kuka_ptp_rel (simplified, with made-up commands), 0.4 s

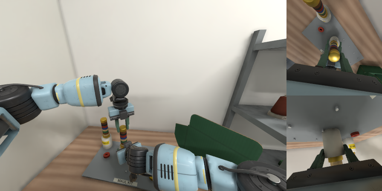R joints 111 -12 -106 76 -144 38 -110, 527 271 70, 52 64 -57, -78 63 0, 57. L joints -39 134 73 94 107 -90 -86, 528 272 204, 0 0 -100, 75 -66 0, 35. Torso joints 414. Base. Camera 197 34 521, 88 34 -34, 36 -93 0

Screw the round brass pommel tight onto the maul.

R: GRIP(47.4)
L: PTP_REL {A1 -1.47, A2 -0.31, A3 2.00, A4 -0.10, A5 -0.89, A6 -1.09, A7 -47.00}
L: GRIP(22.2)
